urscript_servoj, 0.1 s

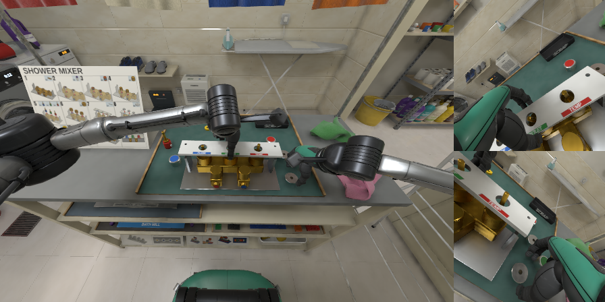R joints 68 77 -73 138 -138 68 -113, 427 -211 53, 0 1 -100, 100 3 0, 55, tips 15 11 124, 24 82 125, 6 82 125, -10 40 66, -22 39 60. L joints 87 28 -80 116 46 -95 82, 474 -7 117, 0 0 -100, -100 0 0, 53, tips 15 -13 124, 24 -80 126, 6 -80 125, -10 -42 57, -22 -42 51. Torso joints 222. Base. Head 1 39. Camera 151 1 451, 68 1 -73, 1 -100 0
servoj([1.1839, 1.3491, -1.2791, 2.4105, -2.4036, 1.1902, -1.9775]) # right
rq_move(108) # right
set_thumb([0.015, 0.011, 0.124]) # right
set_index([0.024, 0.082, 0.125]) # right
set_middle([0.006, 0.082, 0.125]) # right
set_ring([-0.010, 0.040, 0.066]) # right
set_little([-0.022, 0.039, 0.060]) # right
servoj([1.5190, 0.4843, -1.3975, 2.0189, 0.7996, -1.6496, 1.4347]) # left
rq_move(115) # left
set_thumb([0.015, -0.013, 0.124]) # left
set_index([0.024, -0.080, 0.126]) # left
set_middle([0.006, -0.080, 0.125]) # left
set_ring([-0.010, -0.042, 0.057]) # left
set_little([-0.022, -0.042, 0.051]) # left
set_torso([0.222])
set_base([0.000, 0.000, 0.0000])
set_head([0.0103, 0.6745])

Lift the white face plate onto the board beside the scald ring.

rq_move(106) # right
set_thumb([0.015, 0.010, 0.124]) # right
set_little([-0.021, 0.039, 0.060]) # right
servoj([1.5251, 0.4825, -1.3897, 2.0183, 0.8080, -1.6565, 1.4310]) # left
rq_move(154) # left
set_thumb([0.016, -0.035, 0.120]) # left
set_index([0.023, -0.068, 0.123]) # left
set_middle([0.006, -0.070, 0.122]) # left
set_little([-0.021, -0.042, 0.051]) # left
set_base([0.000, 0.000, 0.0005])
